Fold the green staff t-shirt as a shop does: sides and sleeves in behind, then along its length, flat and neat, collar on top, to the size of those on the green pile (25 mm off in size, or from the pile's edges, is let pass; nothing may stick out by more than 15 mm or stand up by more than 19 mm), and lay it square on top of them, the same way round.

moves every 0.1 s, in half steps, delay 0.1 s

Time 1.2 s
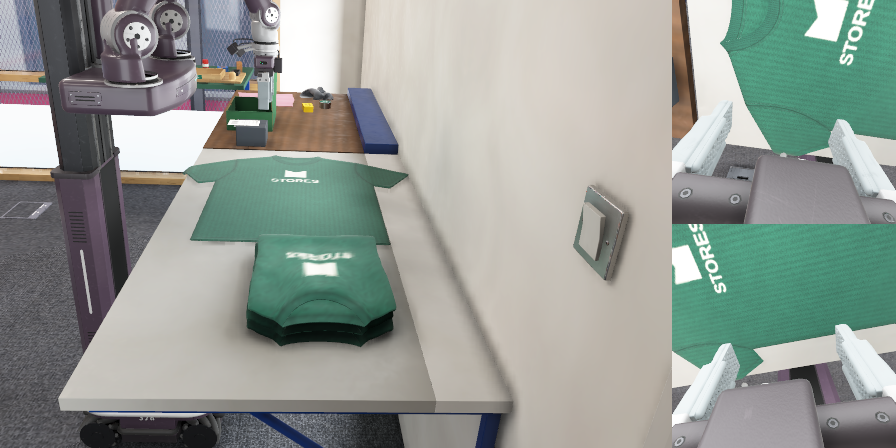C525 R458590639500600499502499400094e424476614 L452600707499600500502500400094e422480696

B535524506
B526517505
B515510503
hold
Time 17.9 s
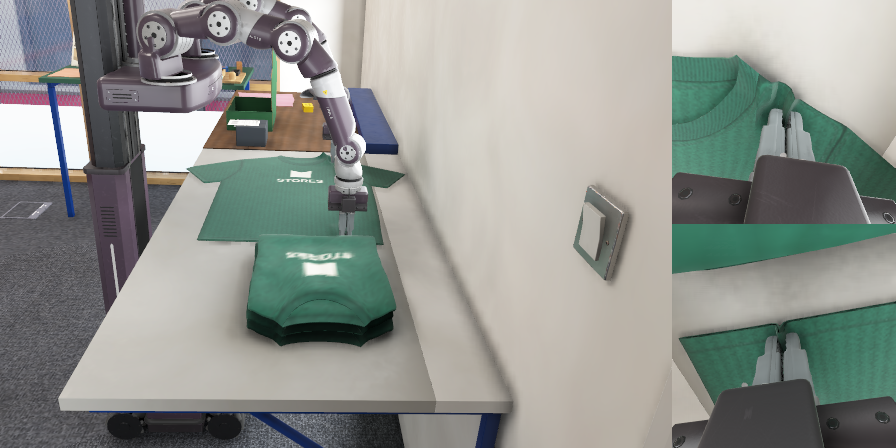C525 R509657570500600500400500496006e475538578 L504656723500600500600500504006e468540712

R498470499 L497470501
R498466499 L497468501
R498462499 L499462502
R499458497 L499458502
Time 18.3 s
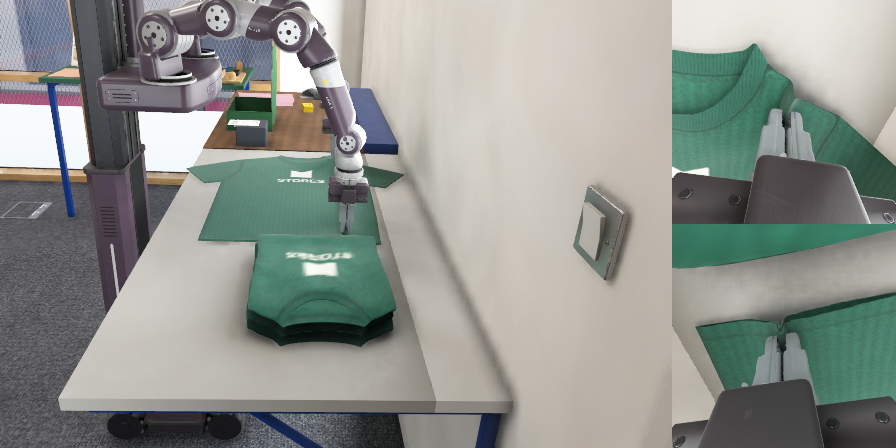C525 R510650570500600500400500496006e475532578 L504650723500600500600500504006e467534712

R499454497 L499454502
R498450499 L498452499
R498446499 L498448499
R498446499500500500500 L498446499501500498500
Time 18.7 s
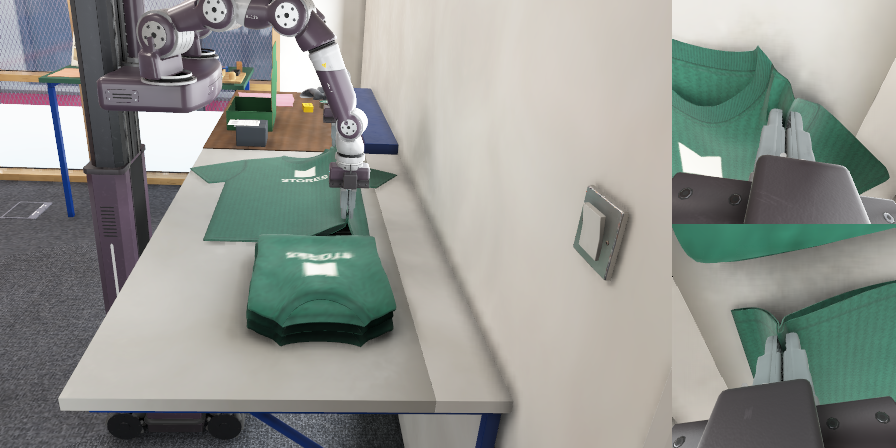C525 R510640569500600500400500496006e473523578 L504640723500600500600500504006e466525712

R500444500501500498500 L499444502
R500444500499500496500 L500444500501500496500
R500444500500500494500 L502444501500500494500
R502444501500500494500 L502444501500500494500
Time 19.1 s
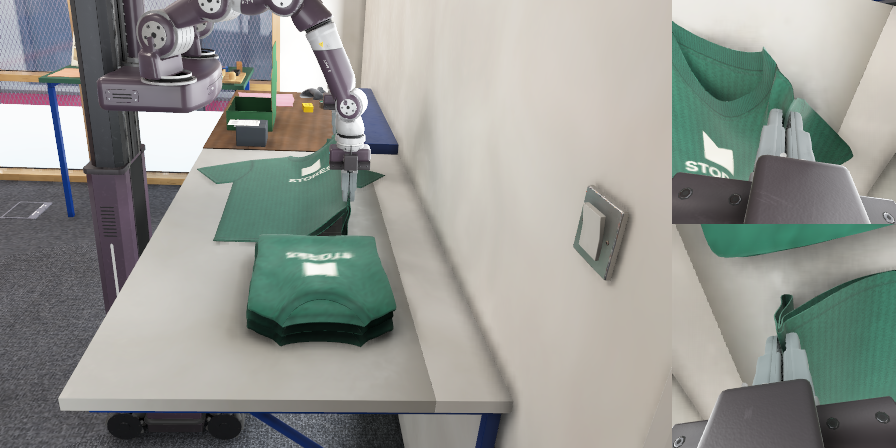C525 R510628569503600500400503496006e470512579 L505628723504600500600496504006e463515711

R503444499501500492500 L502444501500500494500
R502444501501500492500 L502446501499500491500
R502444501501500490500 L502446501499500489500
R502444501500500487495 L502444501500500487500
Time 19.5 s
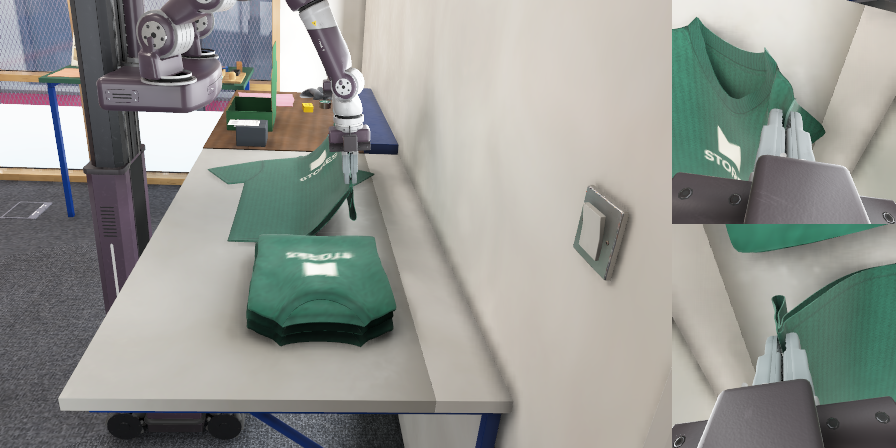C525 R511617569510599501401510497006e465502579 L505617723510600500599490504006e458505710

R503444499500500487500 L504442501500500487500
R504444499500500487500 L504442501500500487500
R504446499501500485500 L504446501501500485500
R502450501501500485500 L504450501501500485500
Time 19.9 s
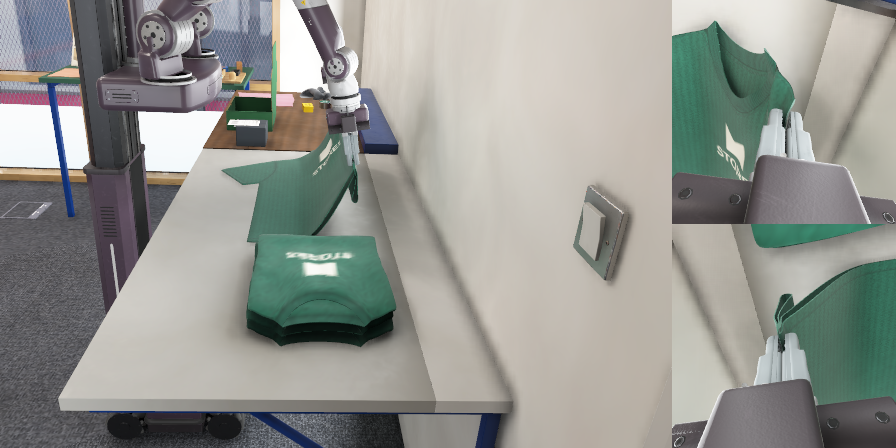C525 R512605569520598501402520497004e459493580 L507605723520598501598480504006e452496709

R502456501500500487500 L502454501500500487500
R503462499501500490500 L503460499501500490500
R503470499501500492500 L503470499501500492500
R500478500501500492500 L502478501500500494500
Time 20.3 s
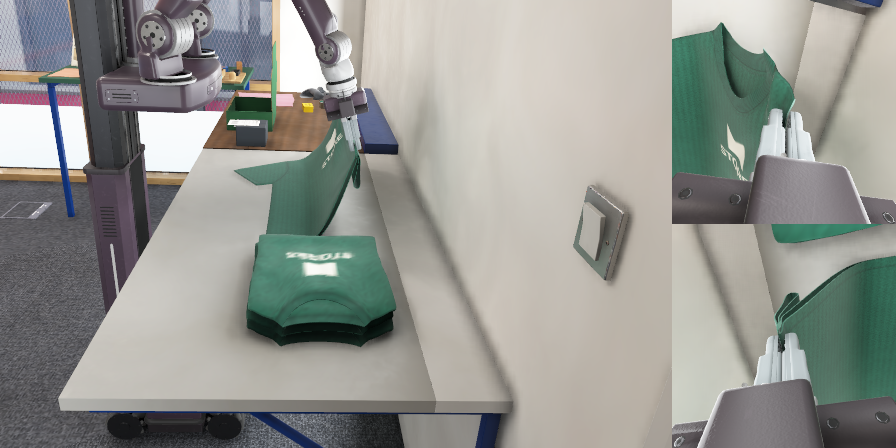C525 R513597569528596501404528497004e454488581 L508597723528596501596472504006e447490708

R500488500 L500486500
R498494499
L498498499
hold
hold
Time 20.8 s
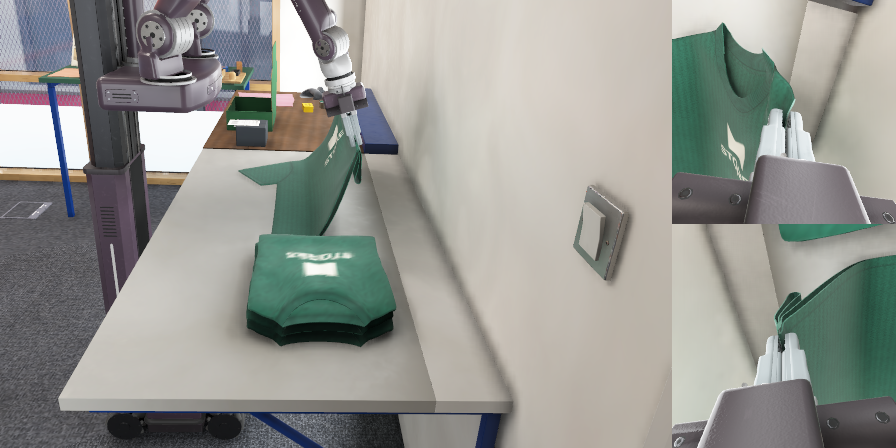C525 R513596569530596501405530497004e453487581 L508596723529596501596471504006e446490708

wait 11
R500490500499500497500 L499490502501500498500
R504480501499500496500 L502480501499500496500
R506470500500500494500 L506470502500500494500
R507462498501500492500 L508462501501500492500
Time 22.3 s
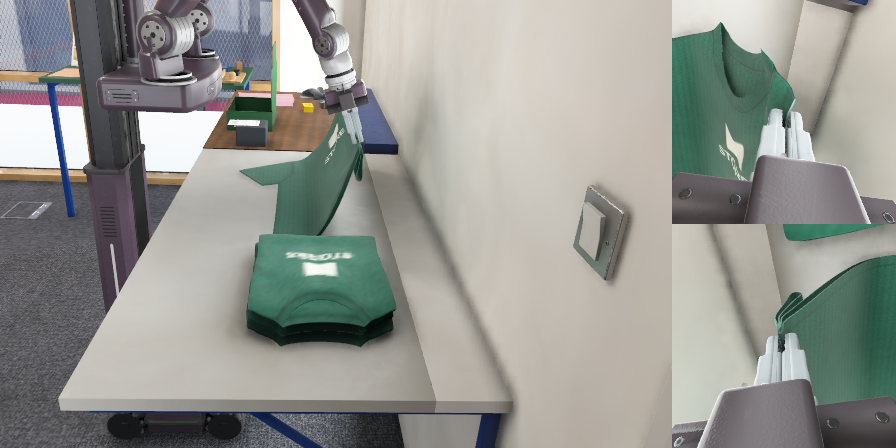C525 R514593570532595501405532497004e451485581 L509593723531595501595469504006e445488707

R511456499501500490500 L512454502501500490500
R515448499501500490500 L515448501500500487500
R517442499500500487500 L516444501500500487500
R519438500501500485500 L520440503500500487500
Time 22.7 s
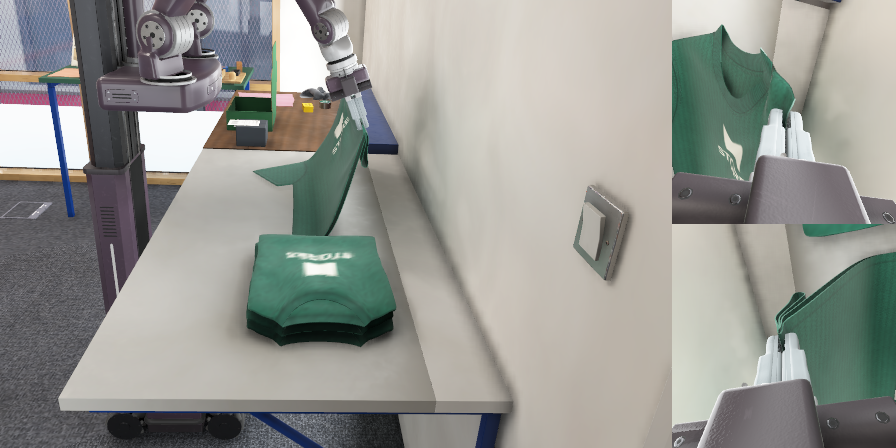C525 R517583569539592501408539497004e447480582 L512583724539592502592461504006e440483706

R521438501501500485500 L522438503501500485500
R523438499501500485500 L522438503501500485500
R525440500501500485500 L523438501501500485500
R526438498499500483500 L525438502501500485500
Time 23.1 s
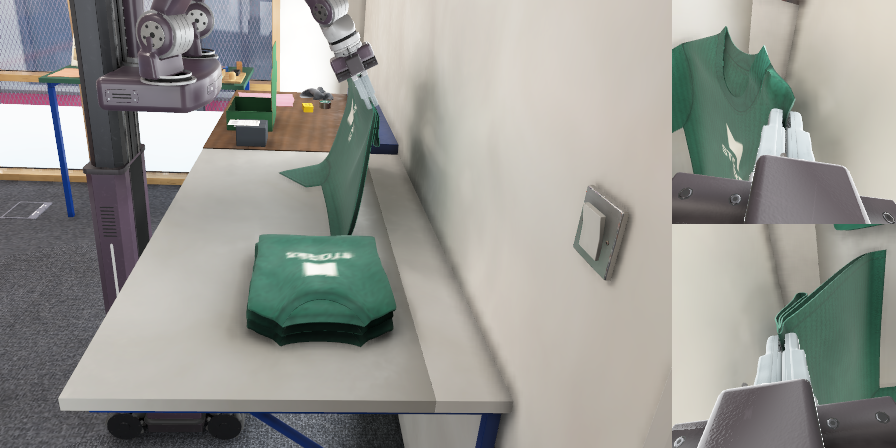C525 R523570569548588502412548497004e442476583 L517570724548588502588452503006e436479704

R526440498499500483500 L527440503499500485500
R525440500501500484500 L527440503499500483500
R527442501501498485500 L527442503501500484500
R528442499501498485500 L527442501501500484500
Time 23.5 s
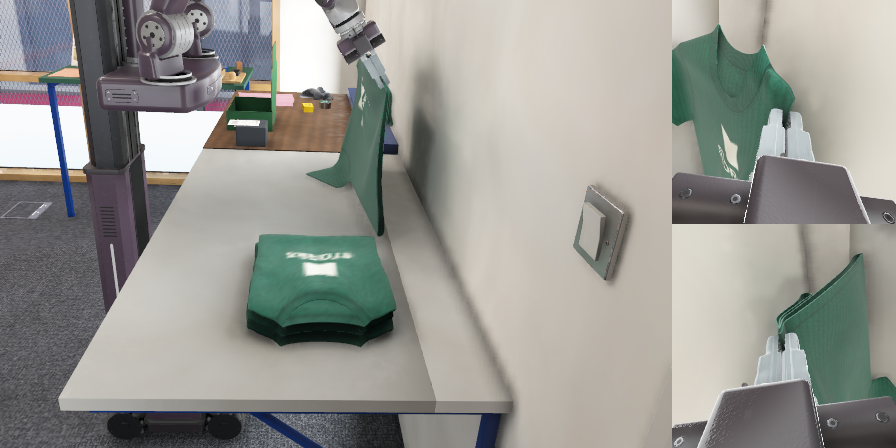C525 R529558569557582502418557497004e438474584 L523558725557582502582442503006e433477703

R530442499501500484500 L529442501501500484500
R532442500499500483500 L531442502501500484500
R532444500499500483500 L531444502501500484500
R534444501499500483500 L531446502499500485500
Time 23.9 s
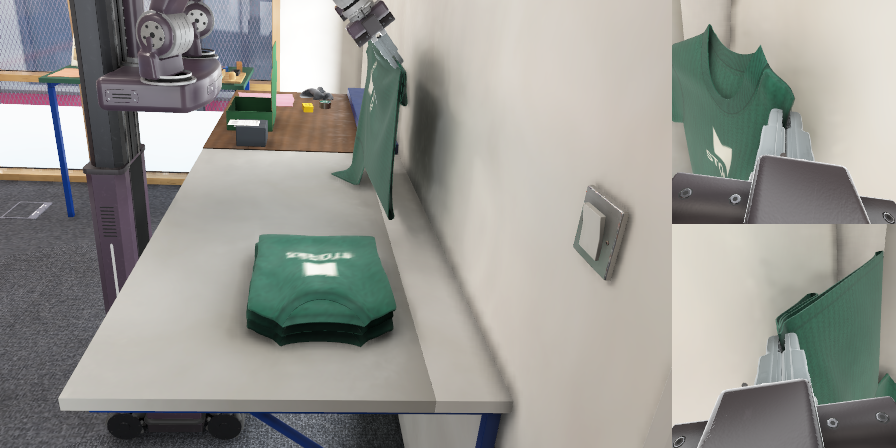C525 R536547569566575502425566497004e437472585 L530547725566575503575434503006e431475703

R533448503501500484500 L534448501499500485500
R531450502501500484500 L534450501501500484500
R530454499501500484500 L530454499501500484500
R527456501501500485500 L527458501501500485500
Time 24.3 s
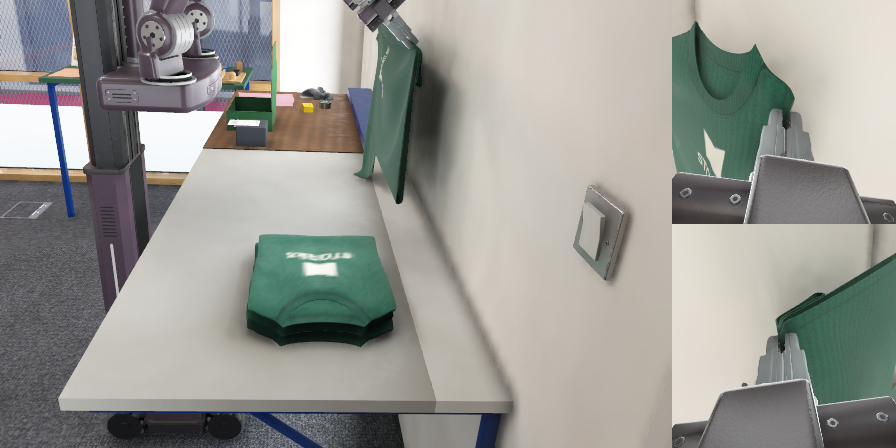C525 R543537570574567503433574498004e437472585 L538537725574567503567426503006e432475703

R525460500500500487500 L525462500500500487500
R525464502500500487500 L525464502499500489500
R523468501499502489500 L523468501501500490500
R521472501499502489500 L519472500501500490500
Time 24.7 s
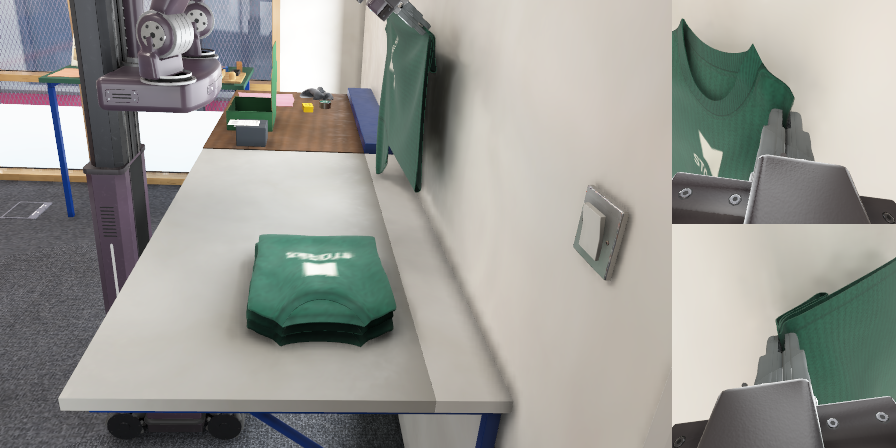C525 R549530570579561503439579498004e438473585 L543530725579561503561421502006e434476703

R517474499501500492500 L517474499501500490500
R515476501501500492500 L513478500501500492500
R511480499501500492500 L510480501500500494500
R508486501500500494500 L508484501500500494500
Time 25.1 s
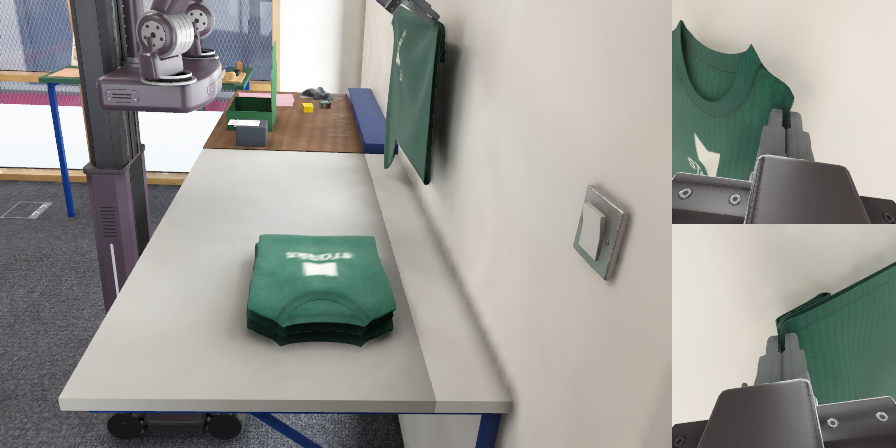C525 R553525570582557503443582498004e439474585 L547525725582557503557418502005e435477703

R504490501 L504490501
hold
L497496501
hold
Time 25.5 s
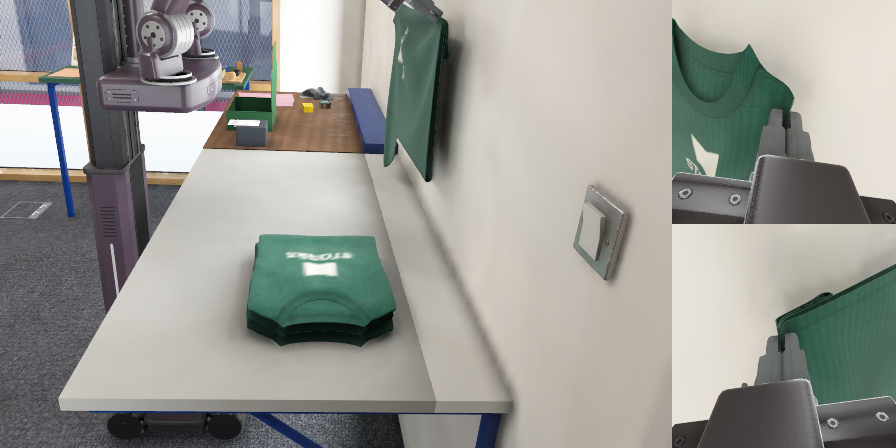C525 R553524570583556503444583498004e440474585 L548524726583556503556417502005e435477703

hold
hold
R496498499
hold
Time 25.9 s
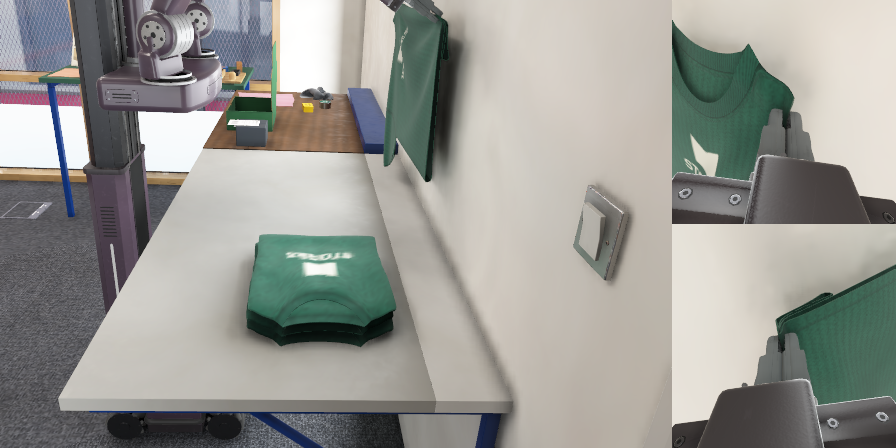C525 R553524570583556503444583498004e440474585 L548524726583556503556417502005e435477703

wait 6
R496512499 L496512501499500502500
R494526500499500502500 L494528500499500504500
R490540499500500506500 L489542501500500506500
R484550499499500508500 L483550501501500509500
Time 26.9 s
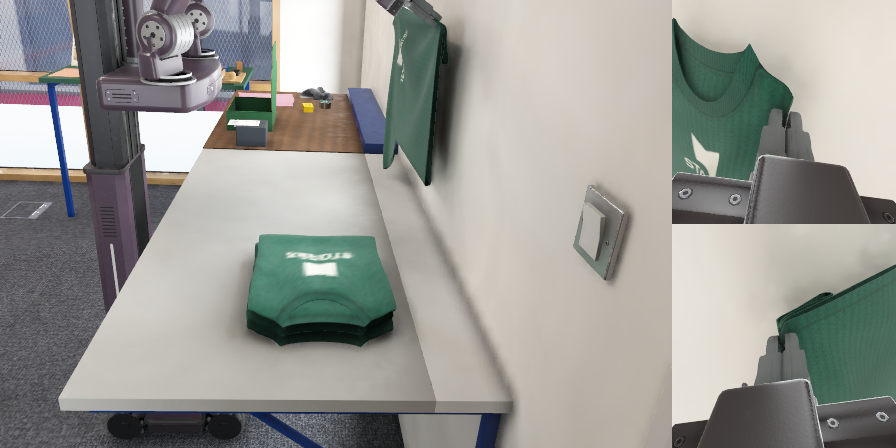C525 R553528570582557503443582498004e441475585 L548528726582557503557418502005e436478703

R469556498500500513500 L468554500500500513500
R454554497499500516500 L454554499499500516500
R437550498499500521500 L439550499500500519500
R427548497499500523500 L429548497499500521500
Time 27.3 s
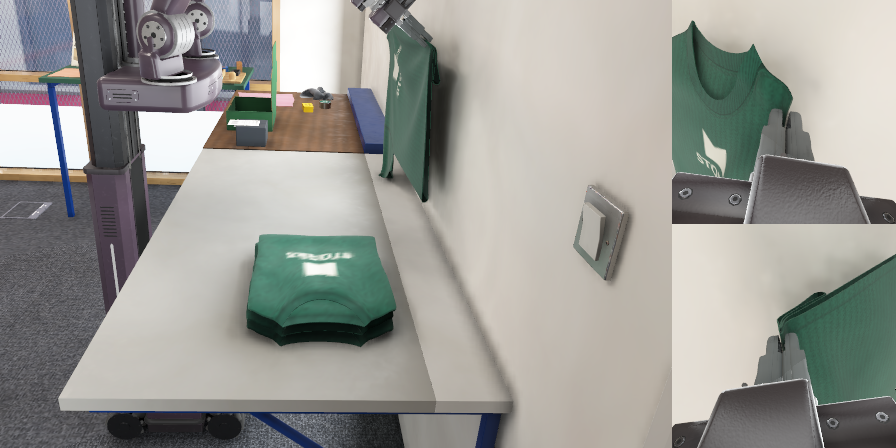C525 R546540570576565503435576497004e439474585 L541540725576565503565424502005e434478703

R427548497499500523500 L429550497499498523500
R434552497499502523500 L433552499499500523500
R437554498499502523500 L437552500499500523500
R437554498499500523500 L437552500501500523500
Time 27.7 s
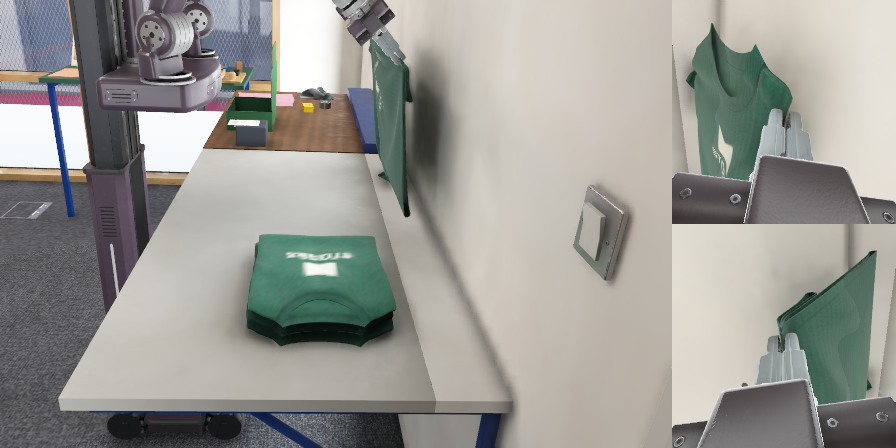C525 R532550569565576502424565497004e436472585 L527551725565576502576435503005e430476703

R435554497499500521500 L437552500501500523500
R436552495499500521500 L435552499499500523500
R436552495499500523500 L435552497499500521495
R435550497499500523500 L435552497499500521500
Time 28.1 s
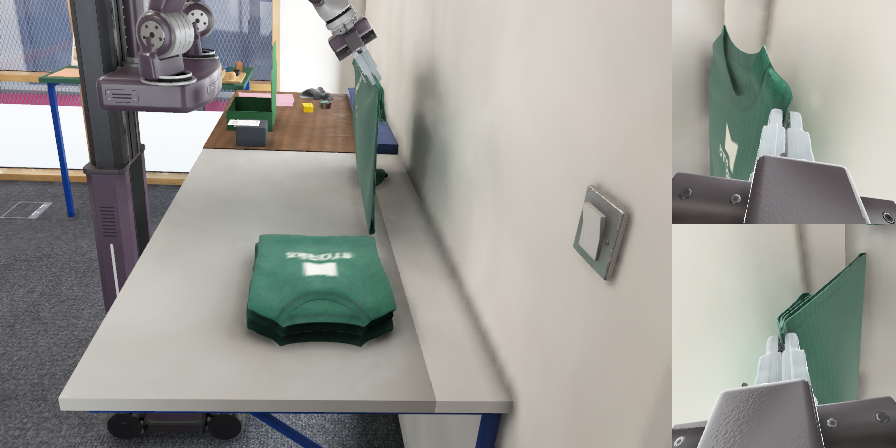C525 R519562569553585502415553497004e434472585 L514562724552585502585448503005e429475703

R435550497499500523500 L437550500501500523500
R435550497499500523500 L435550499501498523500
R434550497501500523500 L433550499499498523500
R434548497501502523500 L433548499499500523500
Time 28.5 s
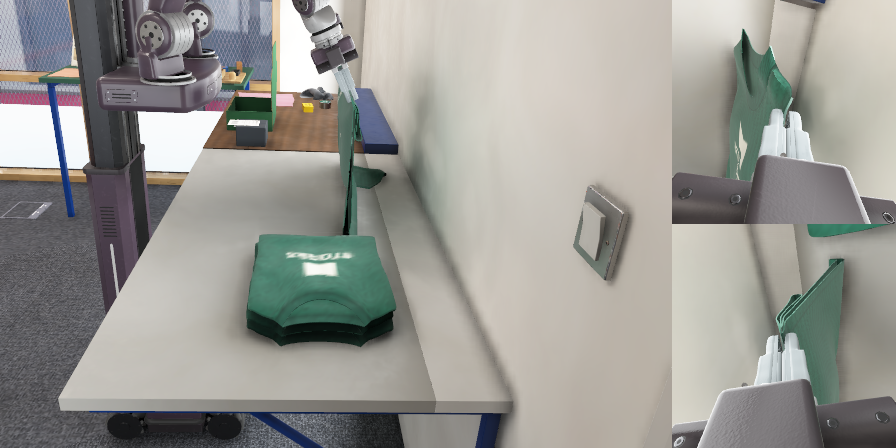C525 R506573568539592501408539496004e435472584 L501573724539592502592461504004e428475703

R434548497498502525500 L433546499501500523500
R433548499498500525500 L433546499501500523500
R433546499499500521500 L435546499499500523500
R434546497498500518500 L435546499499500521500
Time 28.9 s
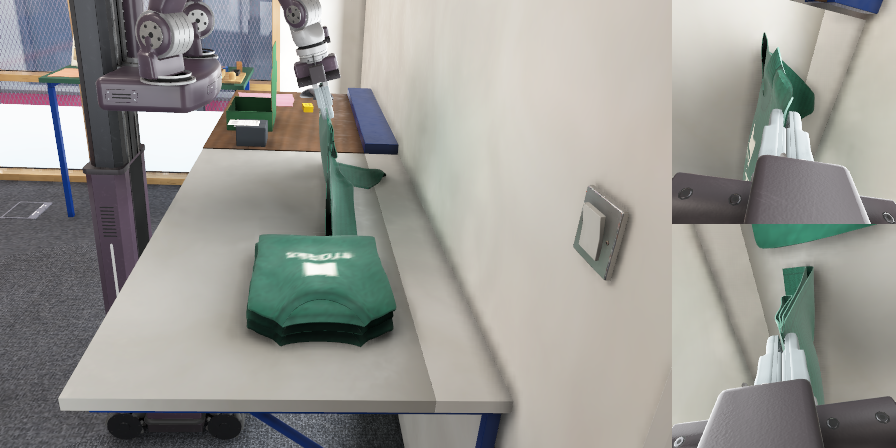C525 R493583568523597501403523497004e436474582 L487583723523597501597477504004e430477705

R434546497498500518500 L433548499501500517500
R434548497499500516500 L433548499501500515500
R435548497499500515500 L435546499501500515500
R433548499499500515500 L435548499499500515500
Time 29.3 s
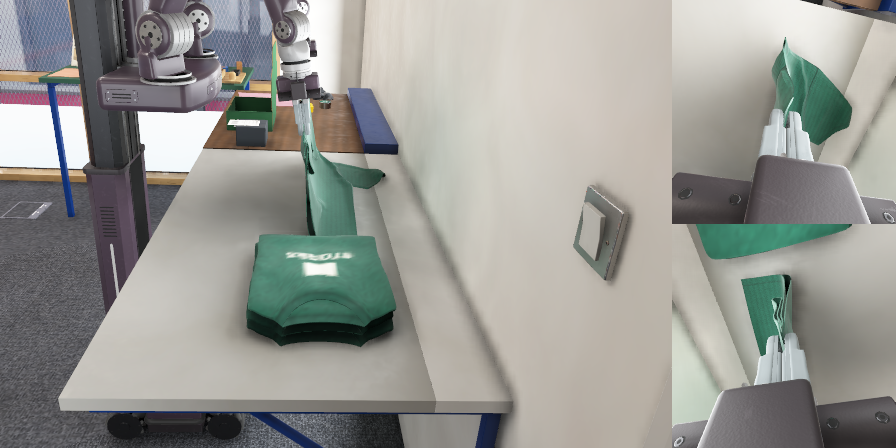C525 R479593567511599501401511496004e439477580 L474593723511599500599489504004e431479707

R435548497499500515500 L435548499499500515500
R435548497498500512500 L435548499500500513500
R435550497499500510500e522522478 L435548497501500509500
R435550497e521526475 L437550498501500504500
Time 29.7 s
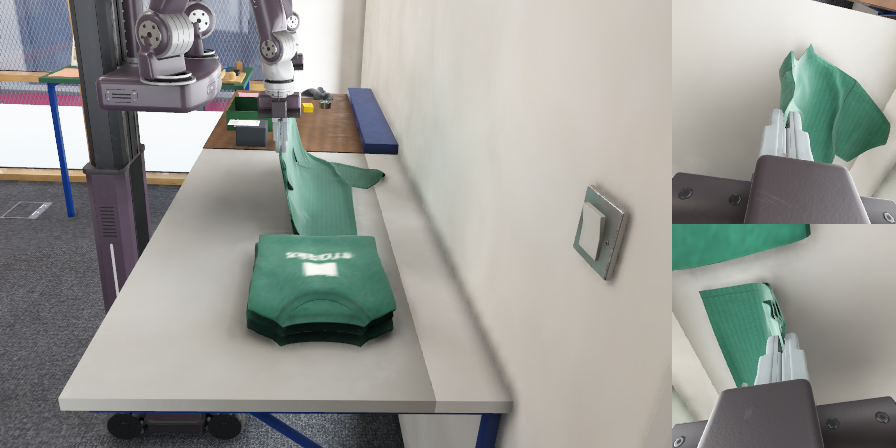C525 R466604567502600500400502496004e443481576 L461604722502600500600498503004e434483710

R438550496 L437550498
R438550496 L439552500501500503500
R438552496 L439550500
R439552499500500500500 L441552499
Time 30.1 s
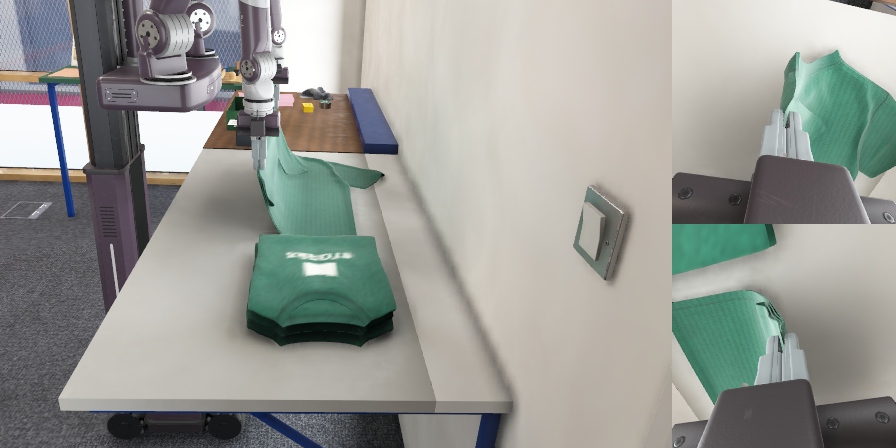C525 R453615566500600500400500496004e444489570 L448615722500600500600500503004e436490715

R445550500 L446548499
R450546498 L449544500
R454542497e510546465 L455540502
R458536499e511544466 L458538499
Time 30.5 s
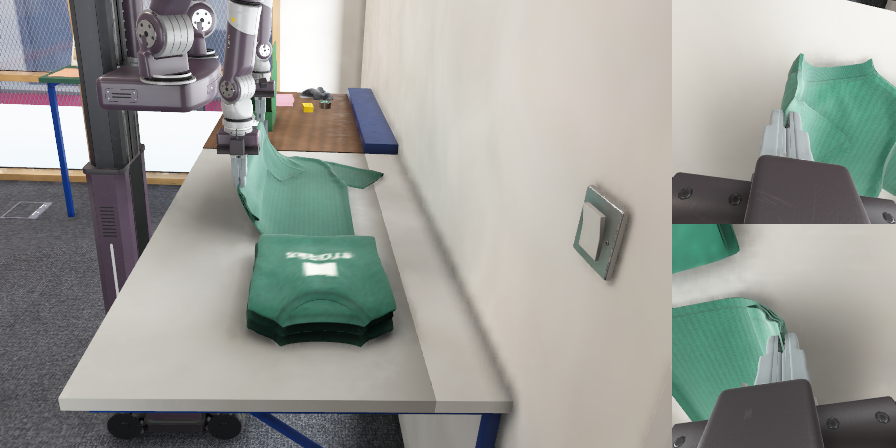C525 R442625566501600501400501496004e446500561 L437625722500600500600500503004e435499721

R465532499e508540471 L465532499
R471528499 L470526501
R475522500 L475520500
R481514500 L481516500
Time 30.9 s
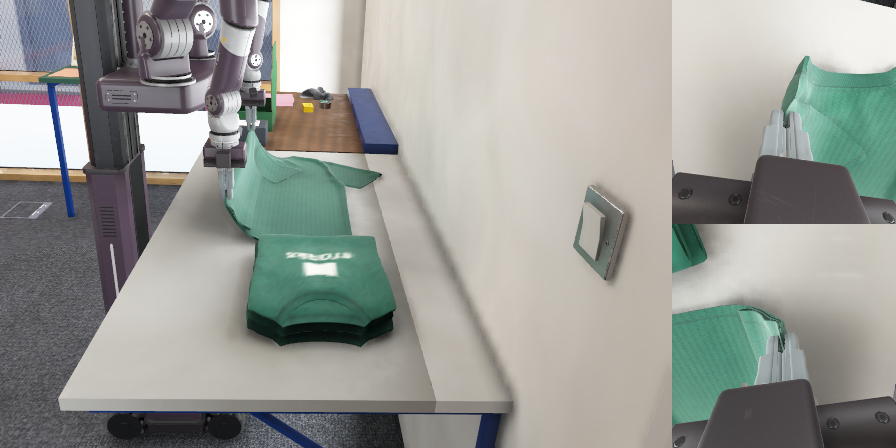C525 R436632566501600501400501496004e447507555 L430632721500600500600500503004e434506726

R487508500 L489510501
L496502501
hold
hold
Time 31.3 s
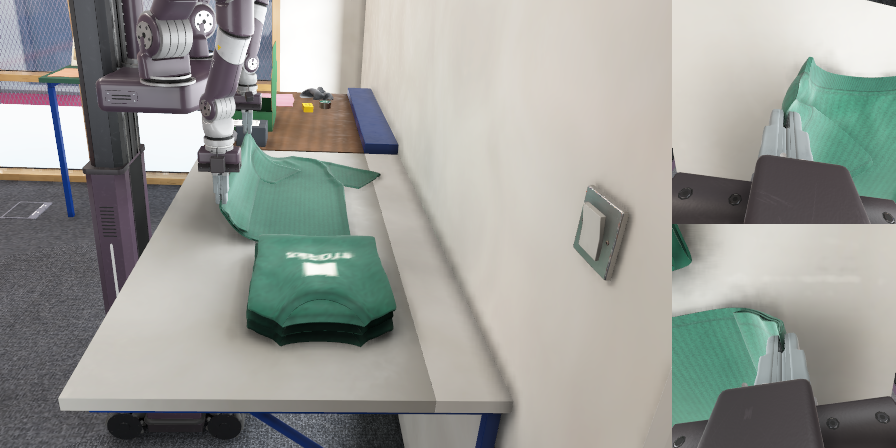C525 R434634566501600500400501496004e446509554 L428634721500600500600500503004e434507727

hold
hold
R500498500
hold
R501500498
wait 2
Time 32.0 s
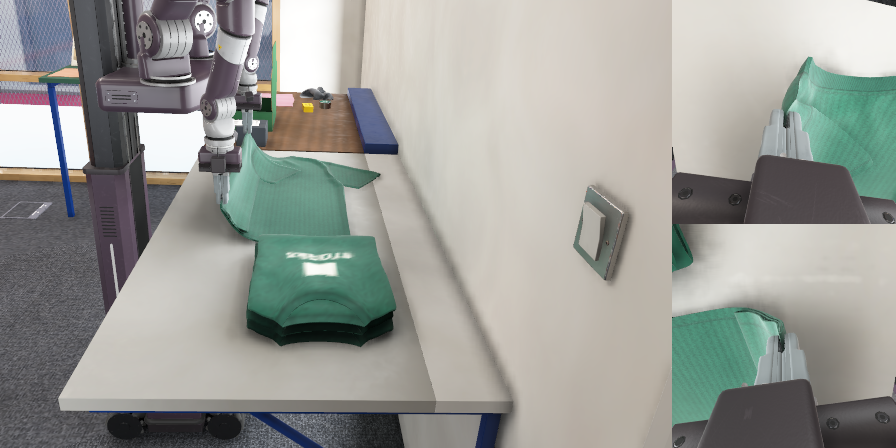C525 R434634566501600501400501496004e447509554 L428634721500600500600500503004e434507727

hold
R492504499 L491506501
R485512499 L485514501
R477522501 L477522499
R471528499 L473528499
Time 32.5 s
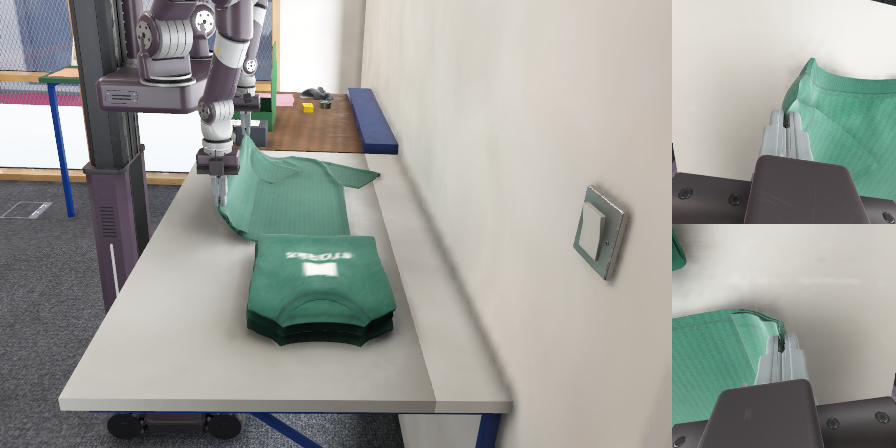C525 R432637566501600501400501496004e446512552 L426637721500600500600500503004e433510729

R466532499 L468532500
R466534499 L466532501
R467534497497500501500 L466532499
R467532497 L466534499
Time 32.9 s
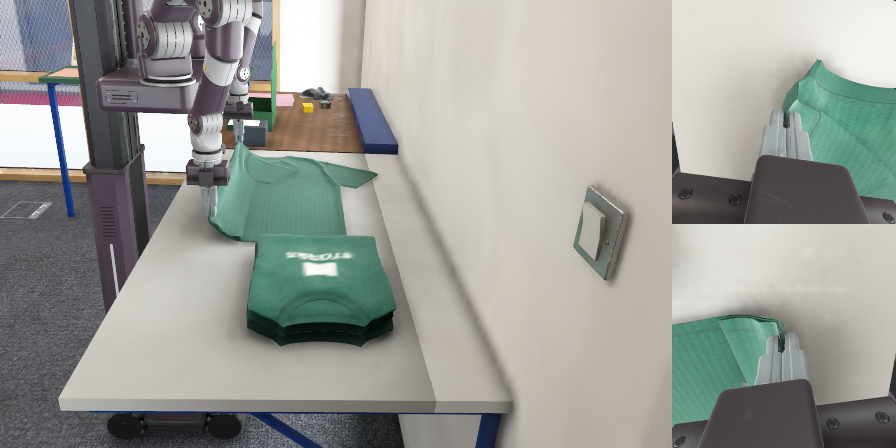C525 R425644566501600501400501496004e442522545 L419644721500600500600500503004e430519735

R469532498 L468534500
R470532501 L470534501
R473532499 L473530499
R475528498 L475528500
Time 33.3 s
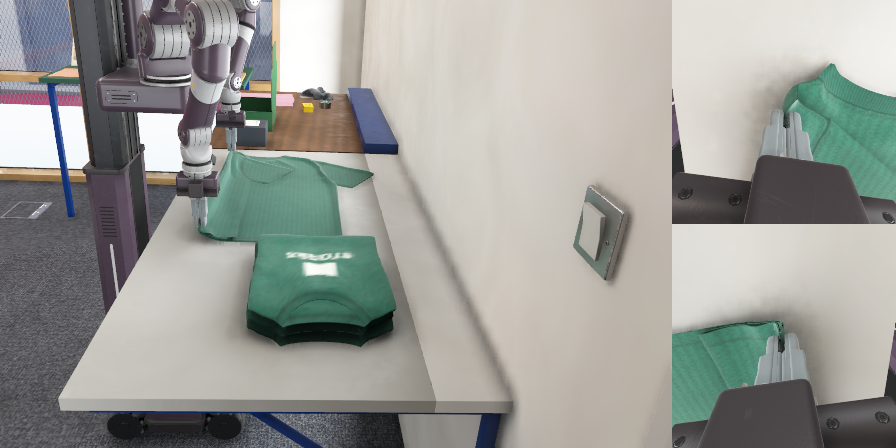C525 R419651566501600500400501496004e436531539 L413651721500600500600500503004e424528740

R480524497 L479524499
R482520498 L483520501
R485514499 L487514502
R489510501 L489510501
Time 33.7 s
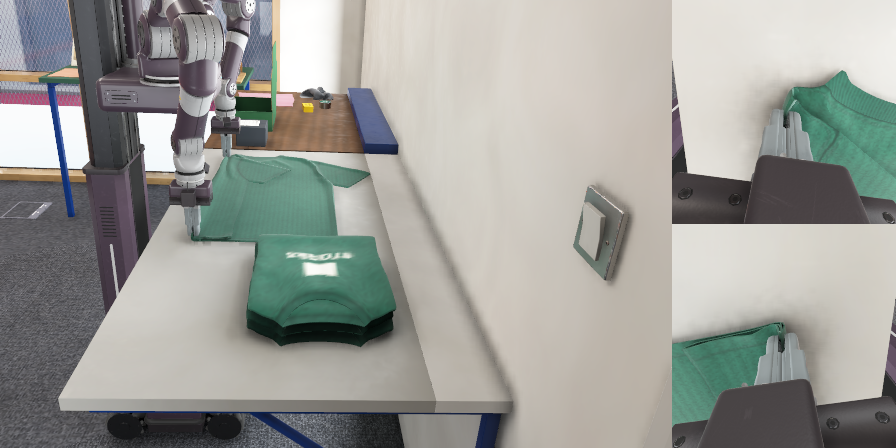C525 R415656565501600500400501496004e430537536 L410656720500600500600500503004e420533742

L494506500
R498502499
hold
hold
L500500500
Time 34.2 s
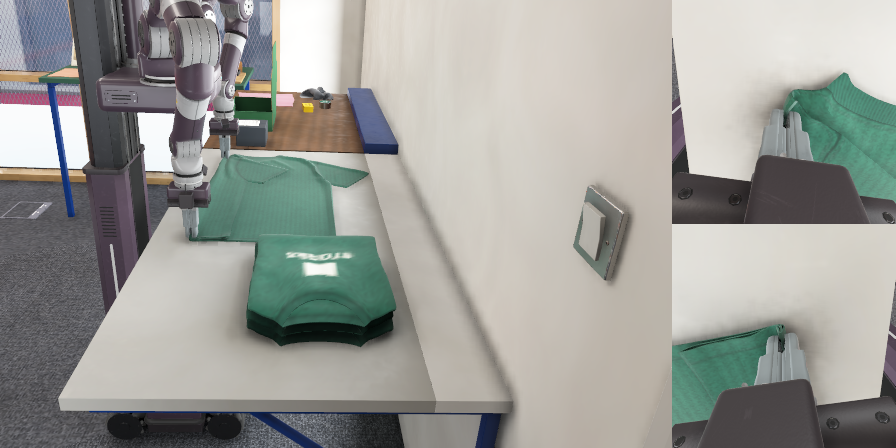C525 R415657565501600500400501496004e429538536 L409656720500600500600500503004e419534743

hold
hold
hold
R500500500500500500536 L500500500500500500536
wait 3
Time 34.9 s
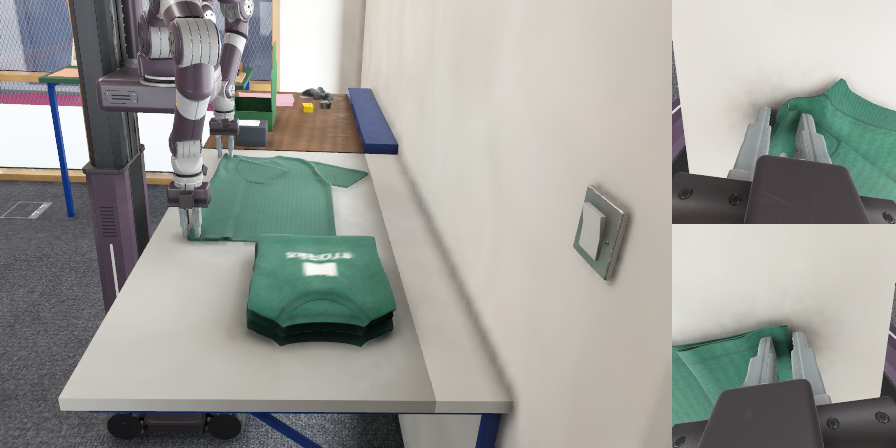C525 R415657565501600500400501496040e429538536 L409656720500600500600500503040e419534743

hold
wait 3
R500496500 L500496500
R500486500 L499488502
R500476500 L499478502
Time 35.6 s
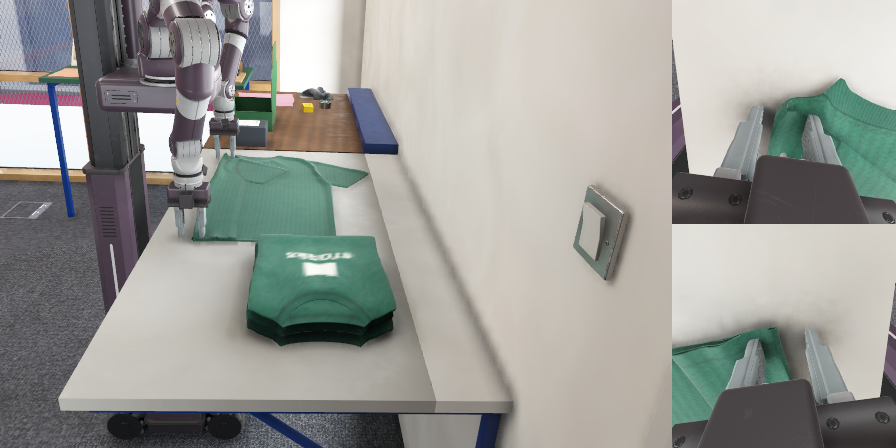C525 R415656565501600500400501496040e430537536 L409656720500600500600500503040e419533743

R500470500 L500470500
R500466500 L500466500
R502464501 L502464501
R502466501 L502466501
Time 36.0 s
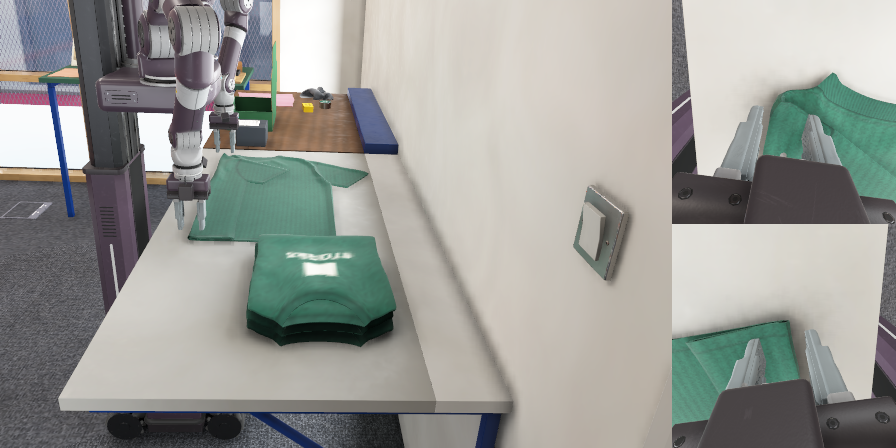C525 R415649565501600500400501496040e430529537 L409649721500600500600500503040e419525742

R500470500 L500470500
R500478500 L501478498
R500488500 L500488500
hold
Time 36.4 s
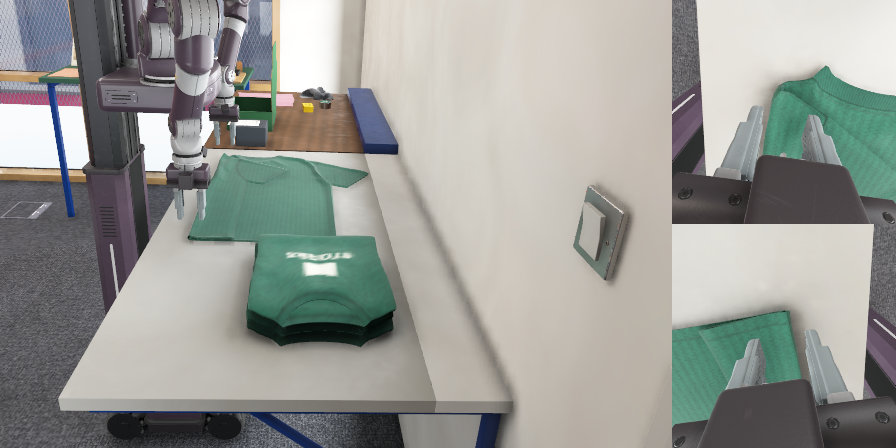C525 R415644565501600500400501496040e429524538 L410644720500600500600500503040e419520741

hold
L500500500
hold
L500500500
L502500501
hold
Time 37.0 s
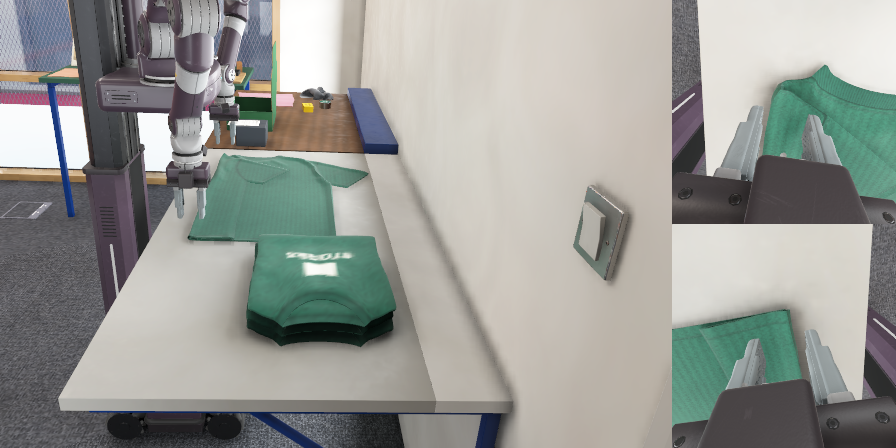C525 R415644565501600500400501496040e429524538 L410644721500600500600500503040e419520741

L500500500
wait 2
R508498501 L511496499
R516494501 L524494498
R527492503 L538490494
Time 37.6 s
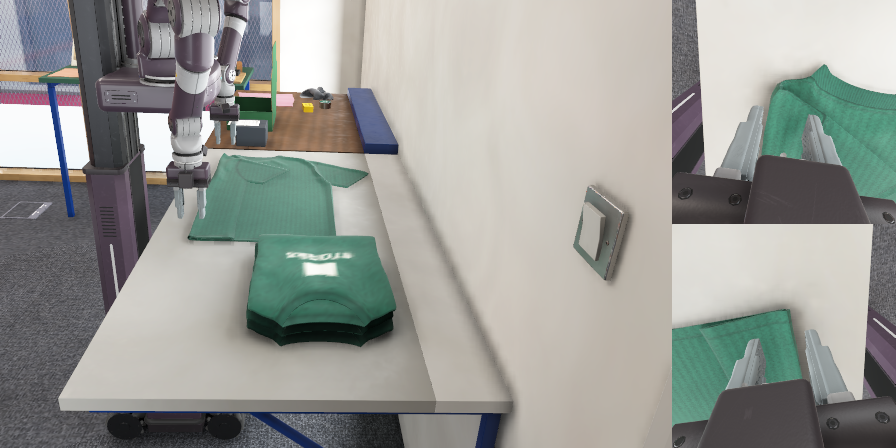C525 R416644565501600500400501496040e432523539 L411643720500600500600500503040e422520739

R533490503 L547488491
R541490503 L557486488
R547488503 L565486488
R554488503 L575486485
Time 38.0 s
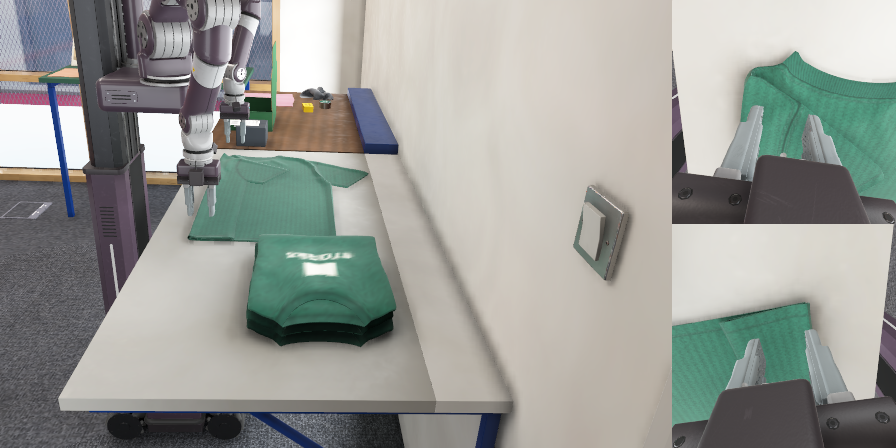C525 R424642566500600500400500496040e442519547 L422641719499600500600501503040e435515729

R556488504 L584488484
R559490505 L586490483
R562492504 L585490480
R562494504 L585492480
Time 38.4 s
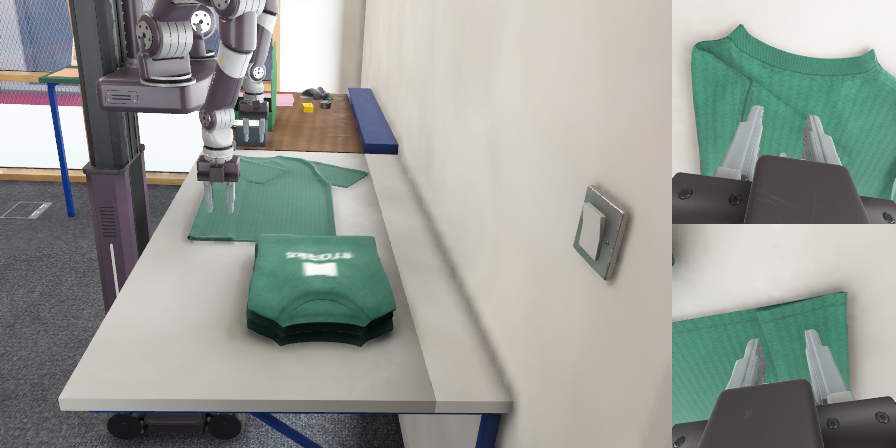C525 R436640567500600500400500496040e451514557 L439639715499600501600501503040e446512717

R560494503 L585492480
R559496505 L585494480e535496465
R561496506e514496520 L585496478e542500470
R564498505e520494530 L587498479
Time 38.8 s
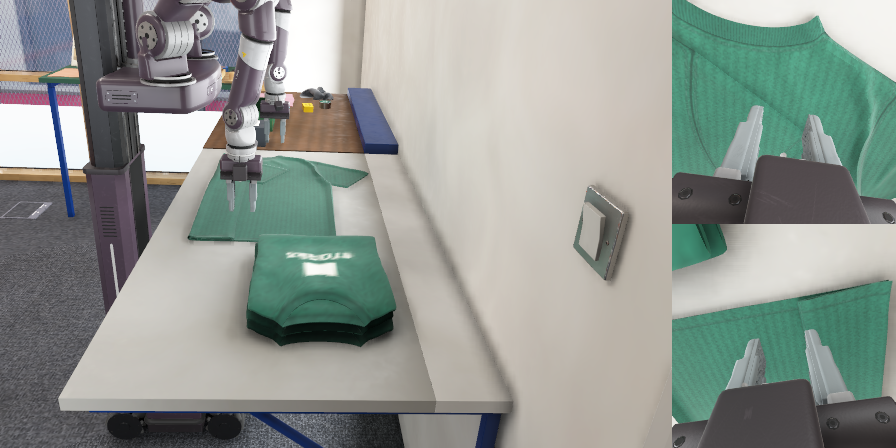C525 R449639568500600500400500496040e457512564 L457638711499600500600501503040e454511708

R564500505e523498527 L588500477e518504485
R564500505 L591502474e520516465
R566502505 L594504466
R568506504 L595508462
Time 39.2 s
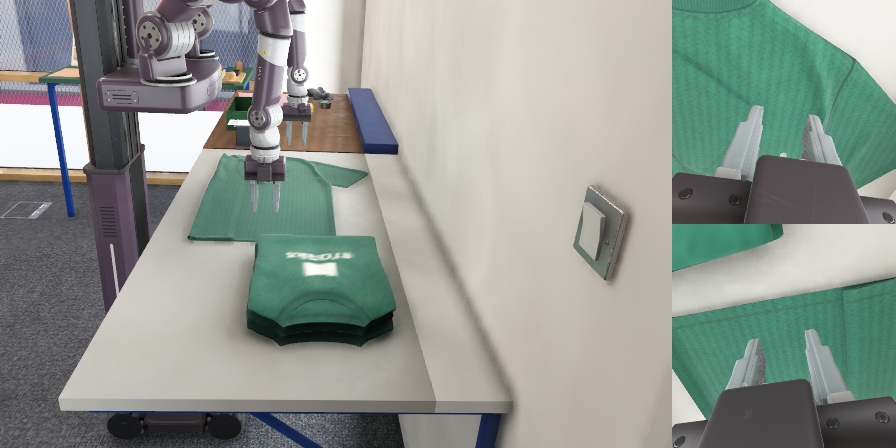C525 R463639569500600500400500496040e461512570 L476638706499600501600501503040e460514701

R570510505 L595512462
R570512505 L592516464
R568514504500500500500 L589518467
R564516505 L583520473
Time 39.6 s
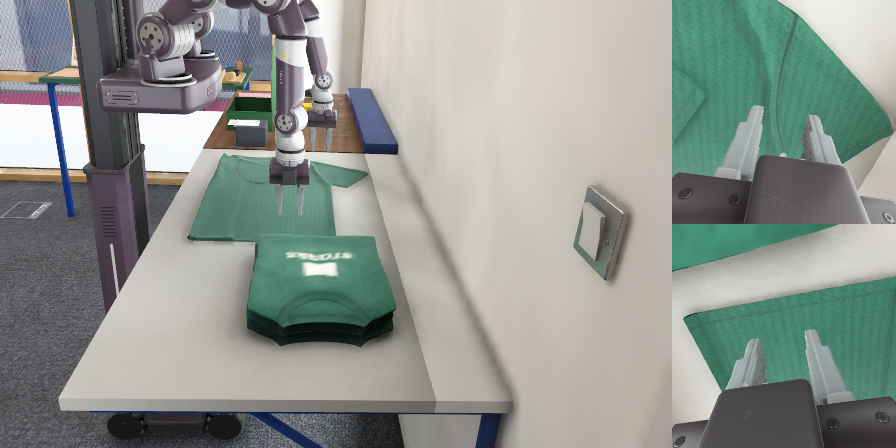C525 R478642569500600500400500496040e466516574 L496641698499600501600501503040e466523695

R558516505 L575522479
R549518504 L561522487
R541518503 L551522494
R533522503 L540524499
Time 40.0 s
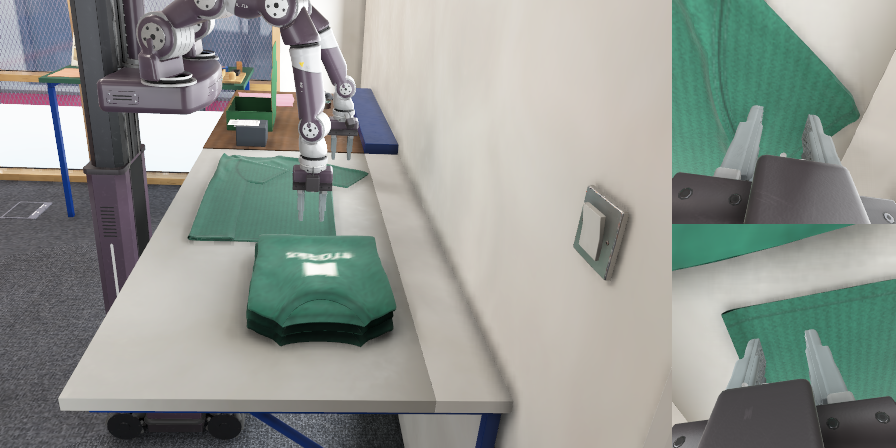C525 R490646570499600500400499496040e470523576 L511646694499600501600501503040e471533692

R527524503 L534528501
R521526501 L525528502499500497500
R519524500 L520526503
R512520502 L514522503
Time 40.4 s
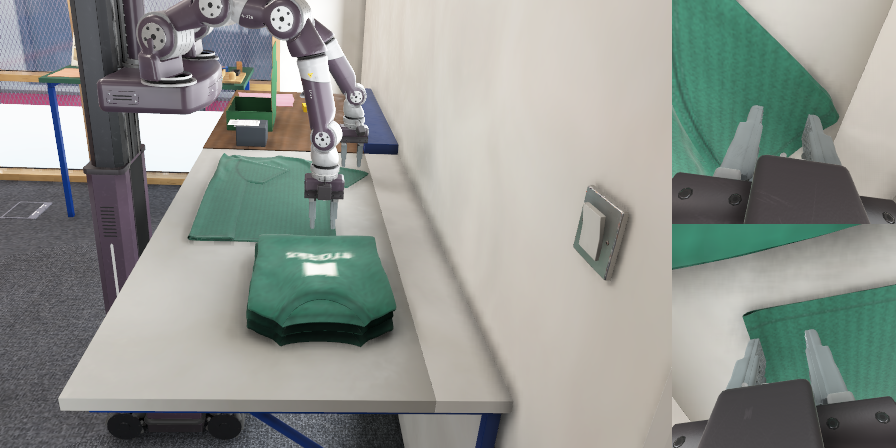C525 R496652570499600500400499497040e472530577 L518652694499600500600501503040e472543693

R510514501 L509516503
R504508501 L506508502
hold
R497498501
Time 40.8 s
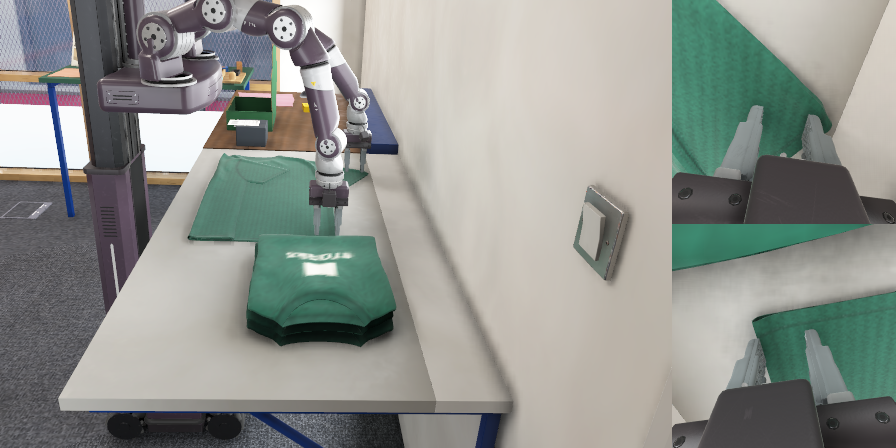C525 R498655570500600500400500496040e473532577 L520655694500600500600500503040e472547693

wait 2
L497498501
hold
L495496503
hold
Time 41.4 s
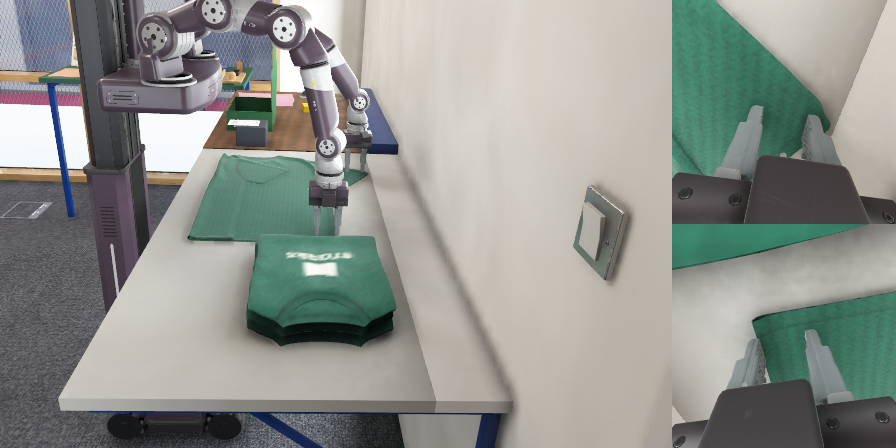C525 R498655570500600500400500496040e473532577 L520655694500600500600500503040e472546693

hold
hold
R498502499 L500502500
R494506498 L502508501
